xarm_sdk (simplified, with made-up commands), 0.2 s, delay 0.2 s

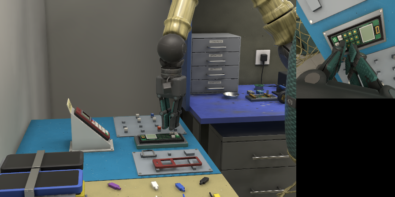R 550 -73 56, 0 1 -100, 81 -58 0, 11. Camera 753 1124 440, -11 -96 -25, -99 11 0
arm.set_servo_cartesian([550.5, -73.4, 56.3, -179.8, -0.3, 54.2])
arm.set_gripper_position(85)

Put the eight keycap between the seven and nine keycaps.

arm.set_servo_cartesian([565.8, -56.2, 52.7, -179.9, -0.3, 13.1])
arm.set_gripper_position(68)
